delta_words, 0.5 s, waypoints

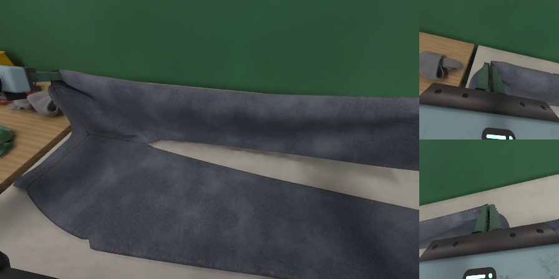R 512 171 261, 16 39 91, 99 0 -17, 5. L -411 197 429, 17 39 91, 98 1 -19, 7. Base. Head 10 45. Camera 1221, 0 71 71, 100 0 0

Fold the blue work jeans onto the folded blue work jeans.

R right 8 down 1 away 34 tipaway 0 open 1 L right 5 away 35 tipaway 0 close 1 B468500500 E500500
